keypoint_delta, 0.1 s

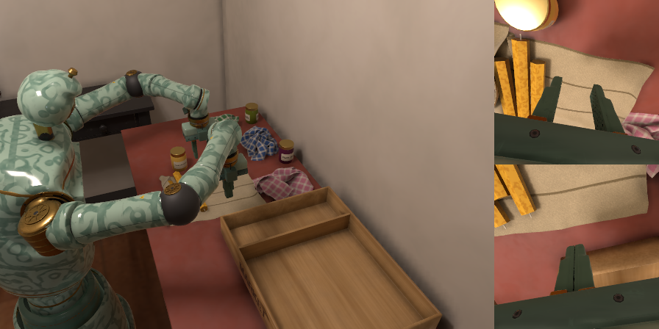R -62 805 933, 2 100 -1, 93 -1 36, 0. L -159 807 1147, 2 100 0, 94 -2 35, 38. Base. Camera 906, 0 60 80, 100 1 0

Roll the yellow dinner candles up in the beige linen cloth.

R476498474493499498502499501 L466500487498500499498499498 B500500500
